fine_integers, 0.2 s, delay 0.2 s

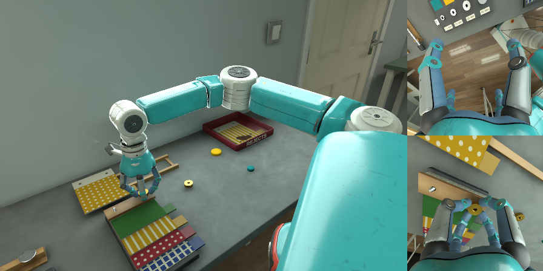R 523 -81 56, 0 0 -100, -71 -71 0, 23, tips 0 -18 123, 18 0 123, 0 18 123, -18 0 124. L 429 358 320, 0 0 -100, 0 -100 0, 126, tips 0 73 123, 73 0 123, 0 -73 123, -73 0 123. Base. Camera 118 292 519, 43 -75 -50, -88 -48 -4
52265,-8147,5575,-29002,12043,38,2271,0,-1792,12320,1842,0,12308,0,1819,12332,-1810,0,12366,42879,35776,32029,-31396,14,40,12610,0,7272,12312,7280,0,12308,0,-7280,12308,-7279,0,12308,0,0,0

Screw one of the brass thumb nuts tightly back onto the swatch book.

52265,-8173,5590,-24808,19185,-68,523,0,-932,11983,565,0,11789,0,550,11807,-405,0,11761,42879,35788,32017,-31397,12,40,12610,0,7273,12311,7281,0,12308,0,-7280,12308,-7280,0,12308,0,0,-1
